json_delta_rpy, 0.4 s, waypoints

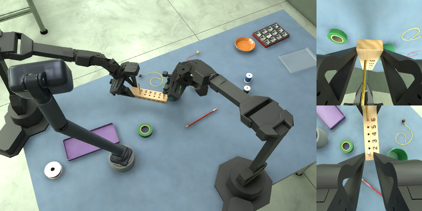R 264 -93 991, -3 47 -88, 100 7 1, 16. L 261 44 930, 6 -56 -83, 100 8 2, 39. Camera -369 -300 1921, 51 19 -84, 33 -94 -2

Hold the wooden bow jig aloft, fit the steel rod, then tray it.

{"right": {"position": {"x": -0.3, "y": 2.7, "z": 4.7}, "rotation": {"roll": 0.9, "pitch": -0.5, "yaw": 0.4}}, "left": {"position": {"x": -0.3, "y": 0.5, "z": -0.4}, "rotation": {"roll": 0.2, "pitch": 0.0, "yaw": 0.3}, "grip": 0.52}}
